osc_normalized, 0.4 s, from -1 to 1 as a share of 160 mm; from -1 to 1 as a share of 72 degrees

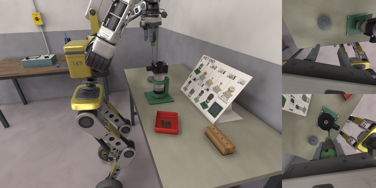R 357 79 398, 0 1 -100, -74 -67 -1, 32. L 359 301 367, 0 0 -100, -31 -95 0, 58. Base. Camera 118 -868 565, 14 86 -49, 98 -17 -2

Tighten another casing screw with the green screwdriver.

[-0.001, 0.002, 0.072, 0.001, -0.004, -0.171, 0.59, 0.000, 0.000, 0.000, 0.000, 0.000, 0.000, -0.06, 0.000, 0.000, 0.000]
